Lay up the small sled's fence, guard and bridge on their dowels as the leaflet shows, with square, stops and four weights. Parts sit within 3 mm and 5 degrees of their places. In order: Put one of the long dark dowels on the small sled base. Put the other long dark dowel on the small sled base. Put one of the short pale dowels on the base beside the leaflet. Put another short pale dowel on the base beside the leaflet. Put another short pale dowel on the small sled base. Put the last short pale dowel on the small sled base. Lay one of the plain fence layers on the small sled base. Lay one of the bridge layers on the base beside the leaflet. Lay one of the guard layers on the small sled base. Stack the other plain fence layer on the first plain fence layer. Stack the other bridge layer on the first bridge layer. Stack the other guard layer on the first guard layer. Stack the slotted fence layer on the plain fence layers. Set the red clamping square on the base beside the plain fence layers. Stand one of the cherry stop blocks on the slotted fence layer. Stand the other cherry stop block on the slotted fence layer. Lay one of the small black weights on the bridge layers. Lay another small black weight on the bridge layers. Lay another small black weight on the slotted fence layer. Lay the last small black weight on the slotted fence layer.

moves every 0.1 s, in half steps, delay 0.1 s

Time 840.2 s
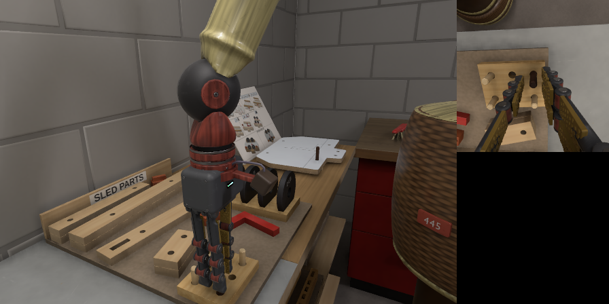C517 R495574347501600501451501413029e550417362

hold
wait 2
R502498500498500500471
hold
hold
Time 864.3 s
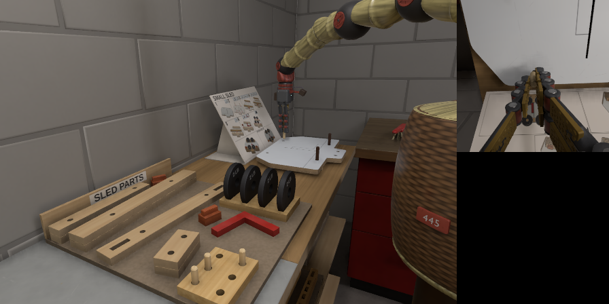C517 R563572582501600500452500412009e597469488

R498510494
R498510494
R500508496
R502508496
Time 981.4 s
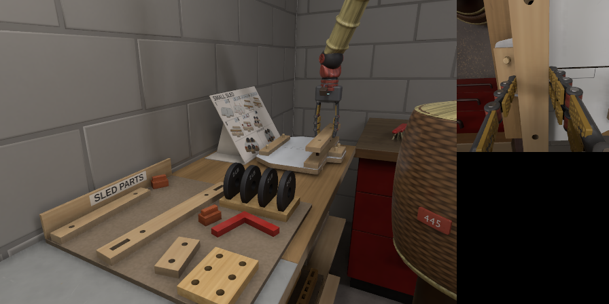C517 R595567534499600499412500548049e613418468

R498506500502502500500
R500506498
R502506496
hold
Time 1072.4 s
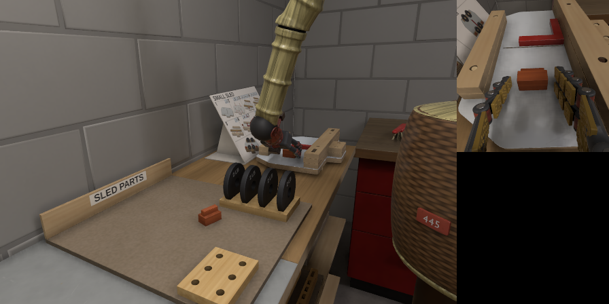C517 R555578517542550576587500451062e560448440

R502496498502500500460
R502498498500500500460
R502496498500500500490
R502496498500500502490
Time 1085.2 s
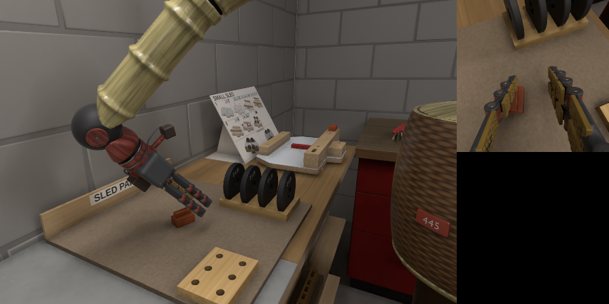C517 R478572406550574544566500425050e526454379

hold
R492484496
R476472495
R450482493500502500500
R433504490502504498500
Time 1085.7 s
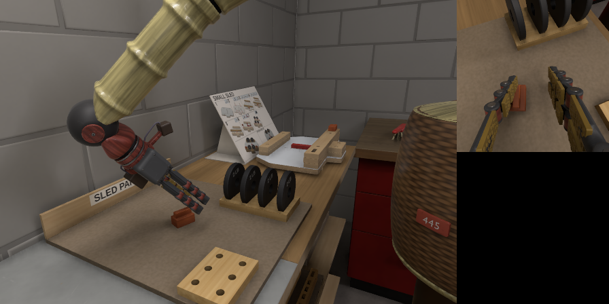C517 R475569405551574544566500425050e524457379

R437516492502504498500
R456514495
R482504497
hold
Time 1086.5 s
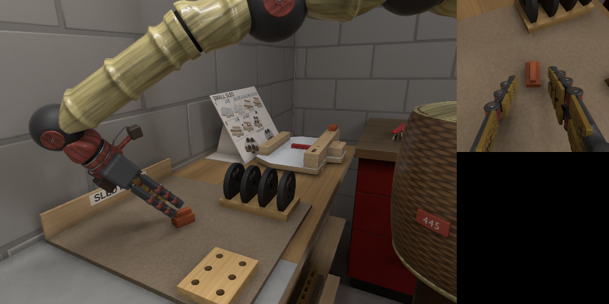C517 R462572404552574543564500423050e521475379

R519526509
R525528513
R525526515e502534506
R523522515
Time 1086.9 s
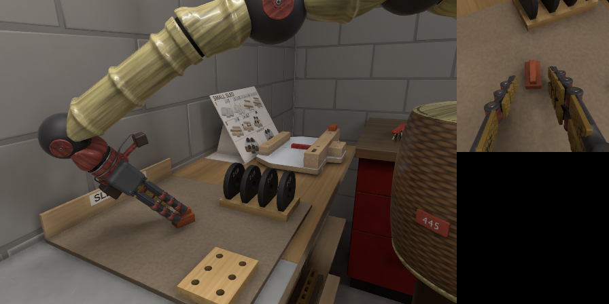C517 R465578406552574542563500422050e522475380

R521518511
R514508505
hold
hold
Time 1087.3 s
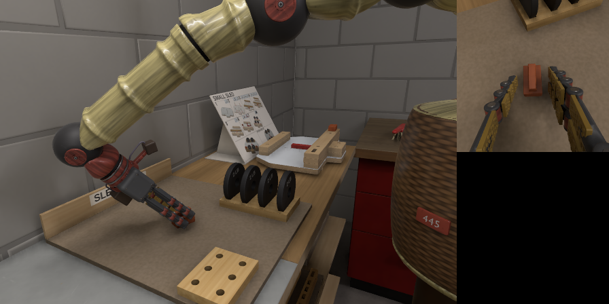C517 R468582408552574542563500422050e523476381

hold
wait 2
R506494500
hold
hold
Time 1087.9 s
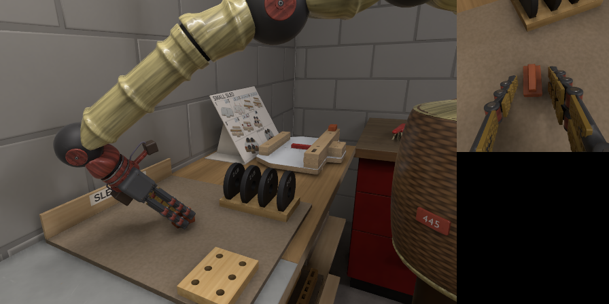C517 R468581408552574542563500422050e523475381

hold
R504496500500502500460
R504496500500502500460
R504496500500500500460
hold
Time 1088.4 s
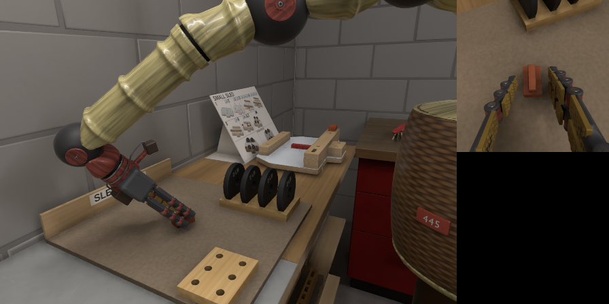C517 R468581408553574542562500422049e523476381

hold
R504494498502500502460
R504496500502500502463
R504496500500500500500
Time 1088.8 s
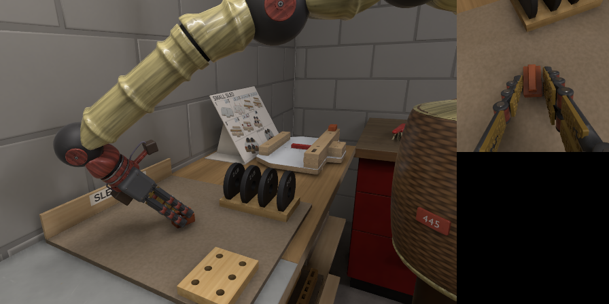C517 R468581408552574543563501422029e523475381

hold
hold
hold
hold
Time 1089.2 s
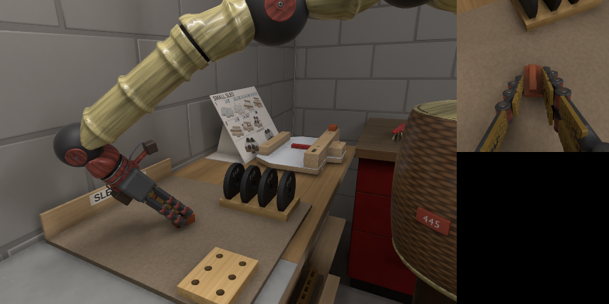C517 R468581408552574542563500422028e523476381

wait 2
R504470498
R504442498
R502410498
R506394500
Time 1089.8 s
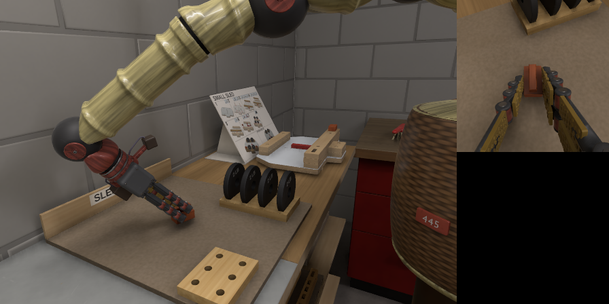C517 R468572408552574542563501422028e523466381

R504382500
R504382500
R502394498
R502414498
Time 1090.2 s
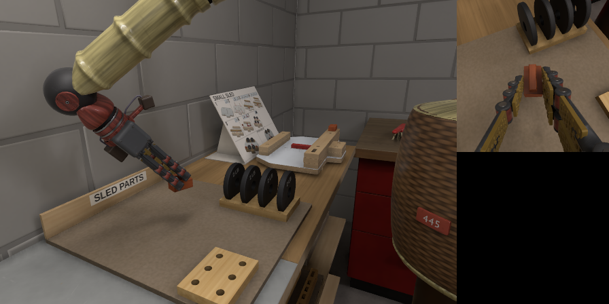C517 R468550408552575542563501422028e526449381

R502450500
R504480500
hold
hold
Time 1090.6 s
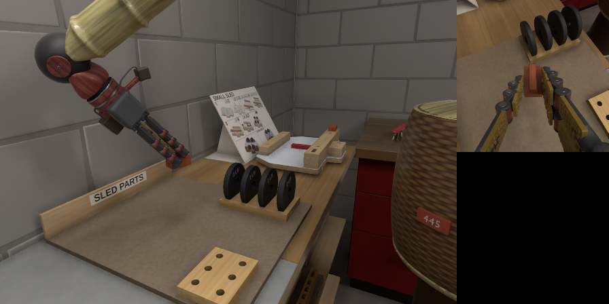C517 R468544408552574542562500422028e527446381

R504494498
B496497500
B489493500
B480487500
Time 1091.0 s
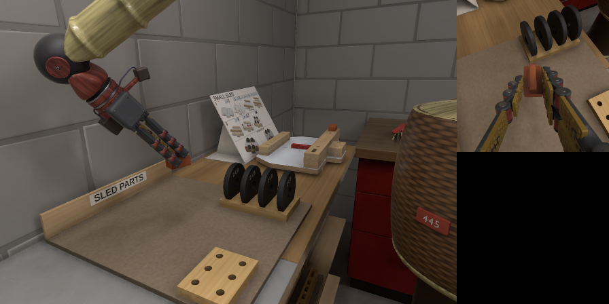C517 R468544408552574542563500422028e528445383

B473482500
B465477500
B459474500
B454470500
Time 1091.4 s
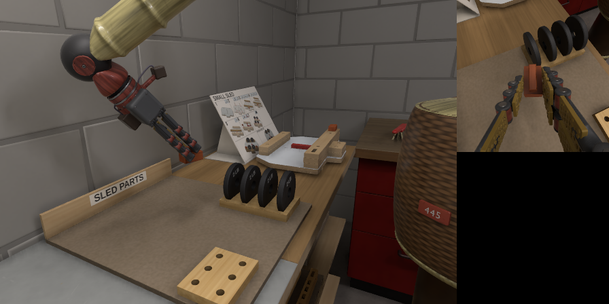C517 R478544420552574542563501422028e538444396

B450467500
B447465500
B445465500
B445465500
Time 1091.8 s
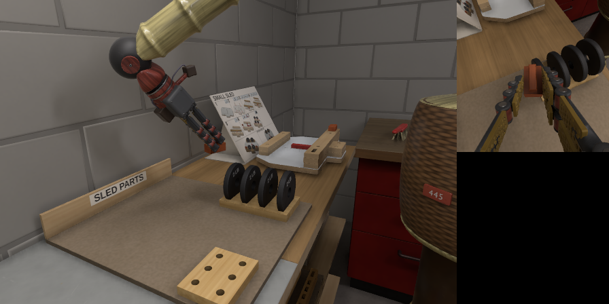C517 R492544440552574542563500422028e553445416

B447465500
B450467500
B454470500
B459473499
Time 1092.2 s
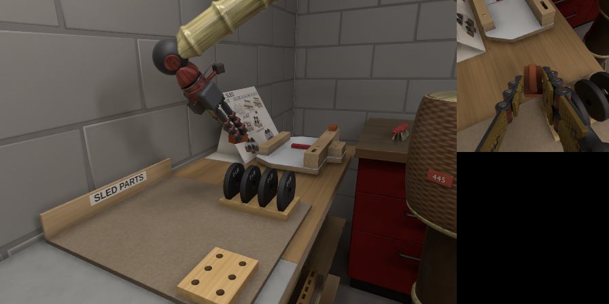C517 R509544463552574542563500422028e568446436

B465477499
B472482500
B480488500
B489493500
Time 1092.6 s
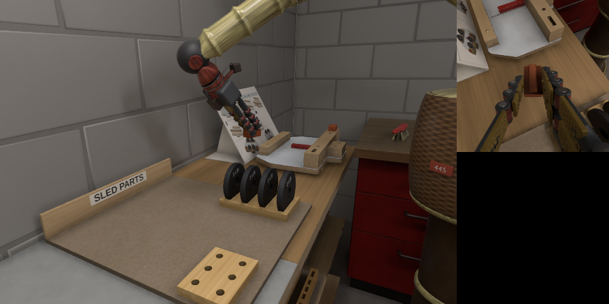C517 R518544474552574542562500422028e577446447

hold
hold
hold
hold
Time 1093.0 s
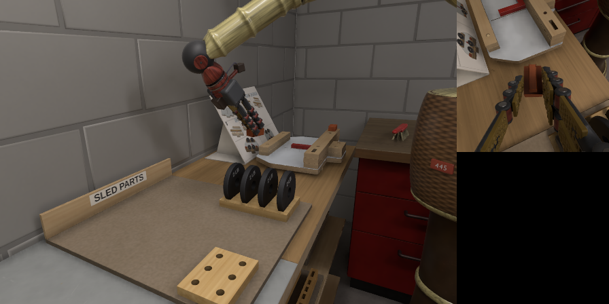C517 R518544474552574542562500422028e577446448

hold
hold
hold
hold
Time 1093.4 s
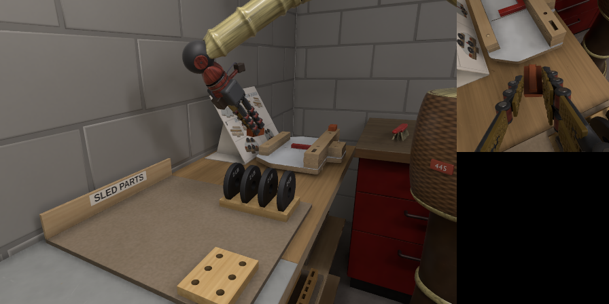C517 R519544475552574542562500422028e577445448

R513504511492498508500
R526514529485494519500
R543520548474490532500
R551526555466488538500
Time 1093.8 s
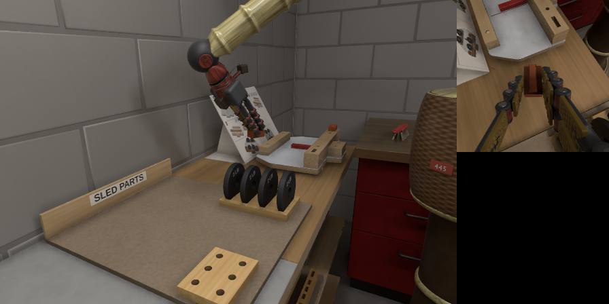C517 R523548480542583537566500424028e584433453

R556528561462488542500
R554532561460486540500
R550534561460486540500
R550534561458486538500
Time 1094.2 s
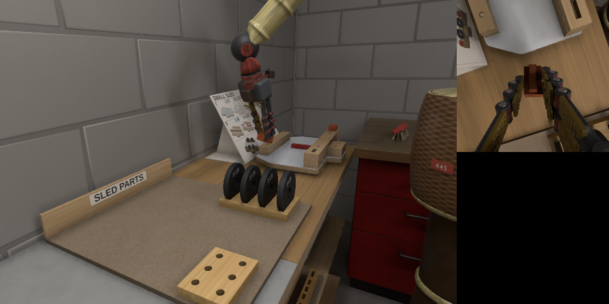C517 R533554492516597517572500430028e600415468

R549530557460488534500
R547526555464488532500
R547526555464488532500
R549528557462488532500
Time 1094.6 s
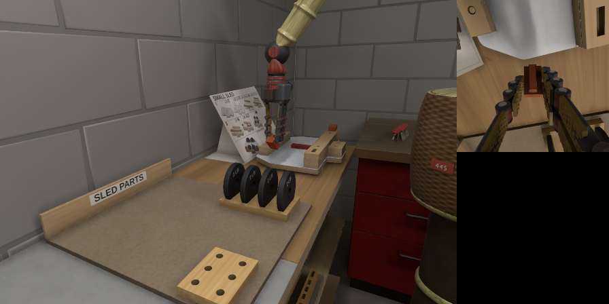C517 R542561503492599490577500437028e611412485

R551530559458486532500
R552532561454486533500
R550532561454486533500
R550532559454486531500
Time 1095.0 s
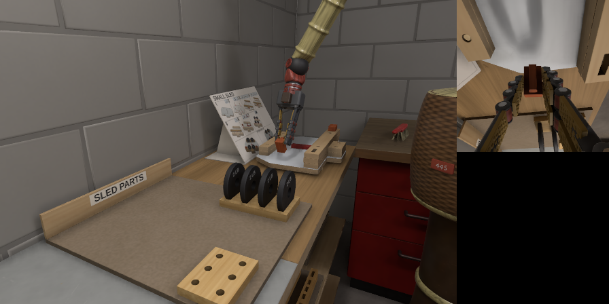C517 R553568516474588460583499444028e620425507

R545526549459488526500
R536518536469490520500
R521508521481494513500
R510502507
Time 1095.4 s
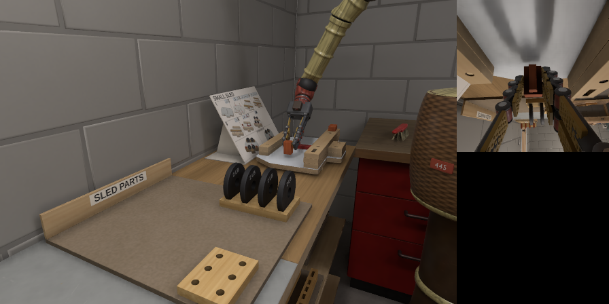C517 R560573526465569437587500451028e625441523

R504498498498500502500
hold
hold
hold
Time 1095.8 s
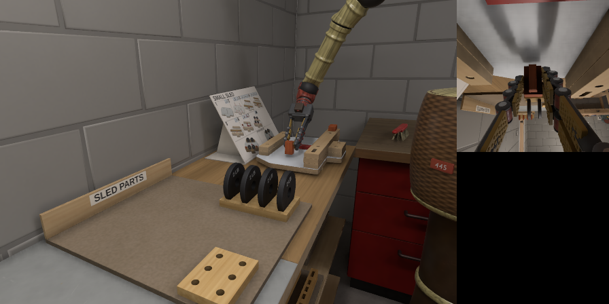C517 R561573526464567436587500451028e625442523

hold
R502498500
R502498500
hold
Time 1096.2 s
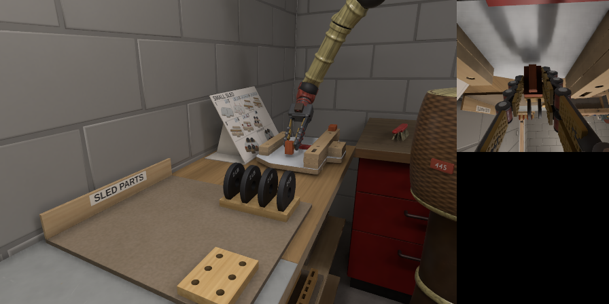C517 R561574526464567435587500451028e625442523

hold
R504506502
R504514502
R504516502
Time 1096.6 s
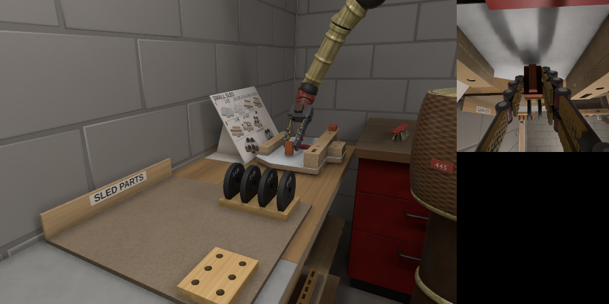C517 R561576527464567435587500451028e625444524

R502510502
R502504500
R502500498500500500500
hold
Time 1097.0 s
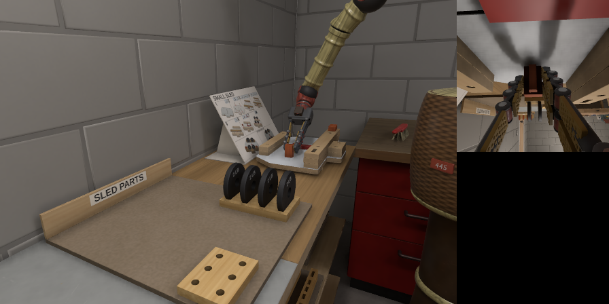C517 R561577527464567435587500451028e625446525

Re502518496
hold
hold
R504500498500500500525
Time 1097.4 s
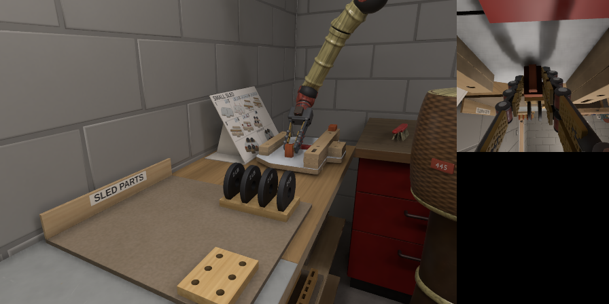C517 R561577527464567435587500451028e625446524

hold
hold
hold
hold
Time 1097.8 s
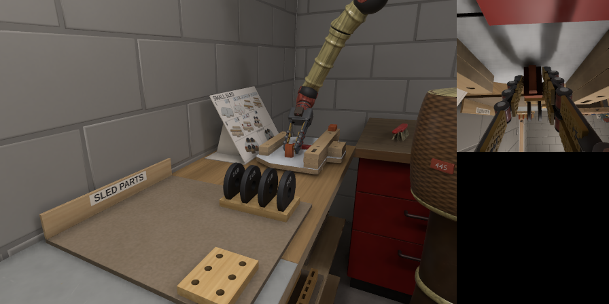C517 R561578527464566435587500451041e625447525

hold
hold
hold
hold
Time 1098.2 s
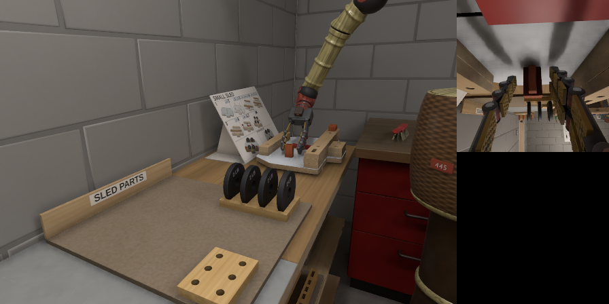C517 R561578527464567435587500451054e625446524

hold
hold
R502496498
R502494496
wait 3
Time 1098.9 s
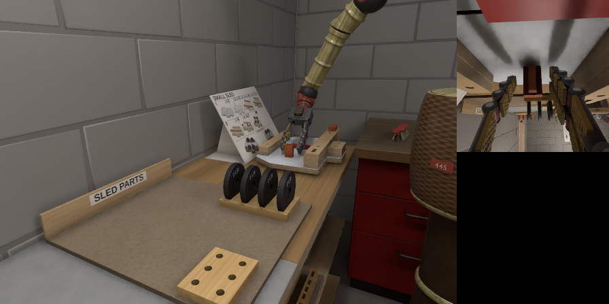C517 R561577527464567435587500451054e625446524

R502474498506500498500
R500454496512500493500
R495458488529500486500
R497484478543498475500
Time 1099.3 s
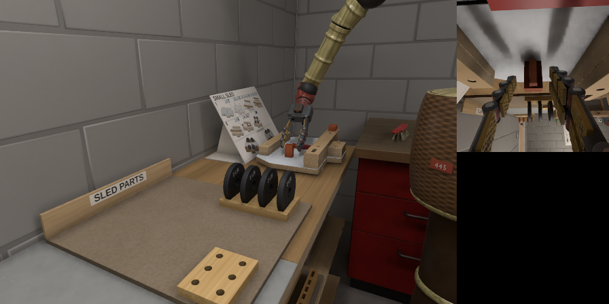C517 R561572527466571439587500451054e625436519

R491496477552498469500
R489498479554500469500
R491498480554500469500
R493496480554498469500
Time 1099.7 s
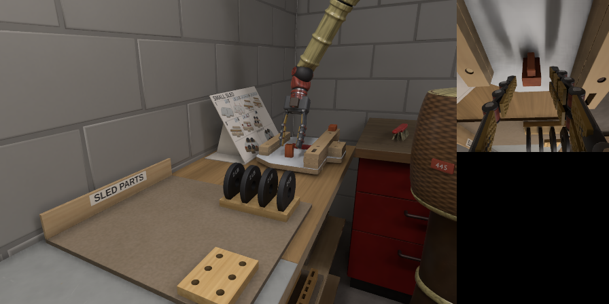C517 R559572522486595473587500452054e618422502

R491496480554498469500e449476415
R489496479554500471500e447496415
R489496477554500471500
R491496478554500471500
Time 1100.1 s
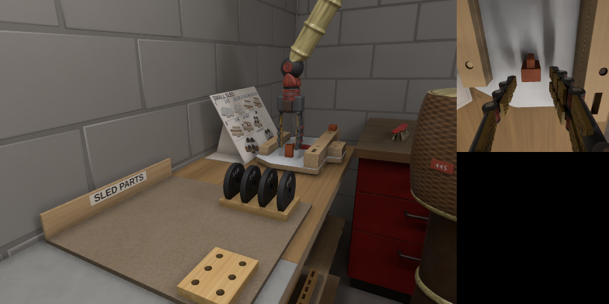C517 R557572518506599510588499452054e609419485

R491496480556500469500
R491496480558500469500
R491496480558500469500
R493496480558500471500
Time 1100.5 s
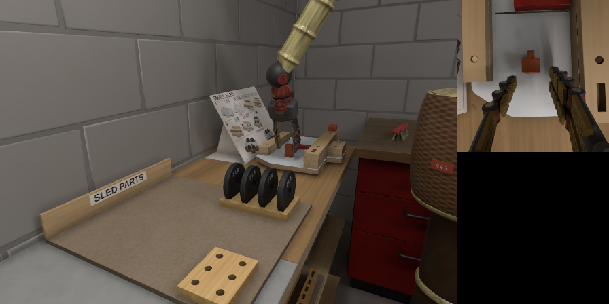C517 R554571514524587542588499452054e598429469

R493494480556500471500
R493494480553500473500
R495494484543500477500
R497494488531500484500
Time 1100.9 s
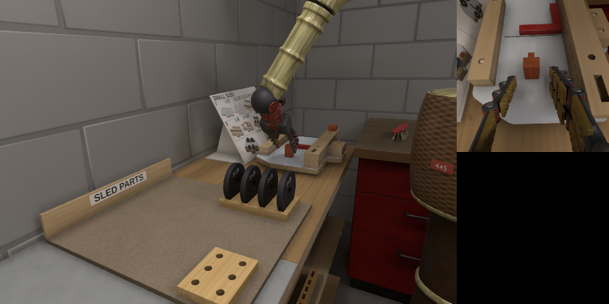C517 R552571510540558571587499452054e587447457

R502496494520500491500
R504496498
hold
hold
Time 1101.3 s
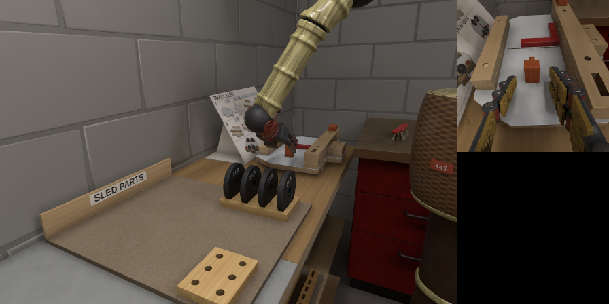C517 R551570509542550576587500451054e586452455

R509510512
R511522523500502500500
R516526531
R516520529
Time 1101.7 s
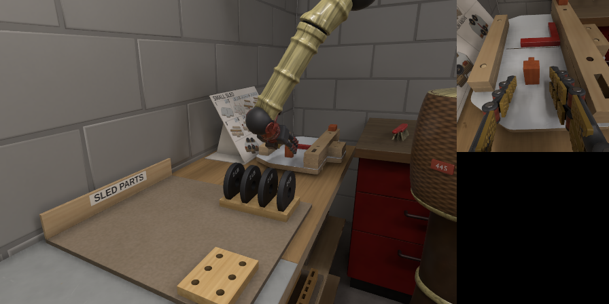C517 R553574513543550575587500451054e585455457

R519516525
R517510521
R511504511
hold
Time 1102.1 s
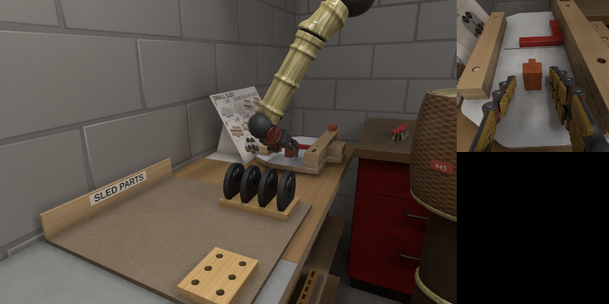C517 R555577518543550575587500451054e585456460

R502496498
hold
R502496500500500500460
R502496500500500500460
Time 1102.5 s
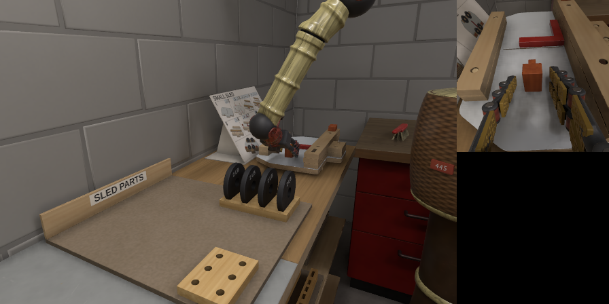C517 R556578518543550575587500451054e585457460

R504496500500500500460
hold
hold
R502496498502500500460
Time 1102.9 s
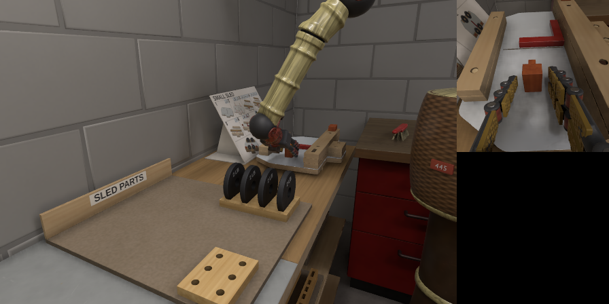C517 R556578518543550575587500451038e585456460

R502496498502500500460
R502496498500500500466
hold
hold
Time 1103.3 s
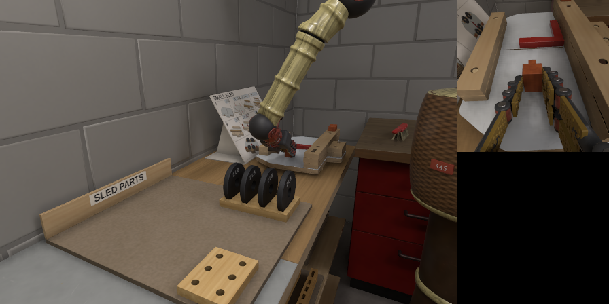C517 R555578518543549576587500451029e585457460

hold
hold
R504472498496500502500
R508448496490500507500
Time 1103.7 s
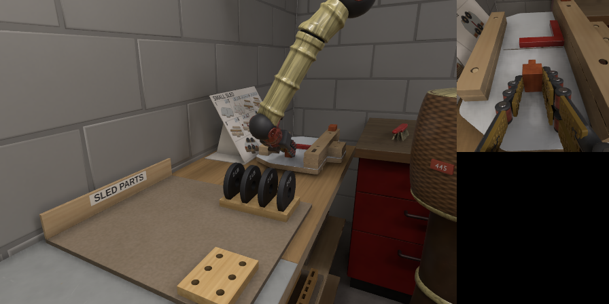C517 R556577518543550575587499451029e586455460

R515440489475500515500
R527452482461502522500
R529458476451502527500
R529460474446502529500
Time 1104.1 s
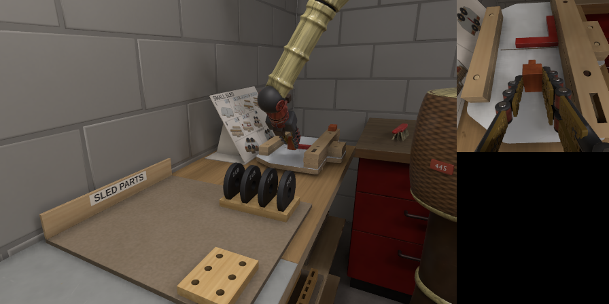C517 R560567515534572561587500451029e596431464

R529460474444500529500
R529462474444500529500
R529460474446500529500
R529460474446500529500
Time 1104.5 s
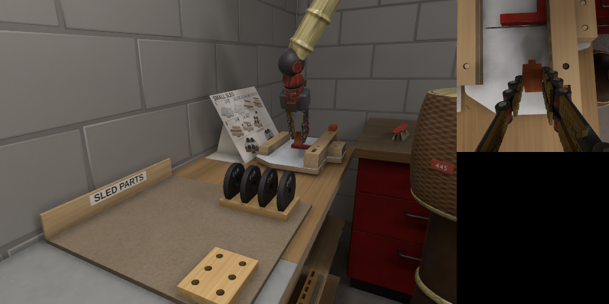C517 R566560509516595528587500451029e613409472

R529460476446500529500
R527460478445500527500
R527462478447500527500
R527464478448500529500
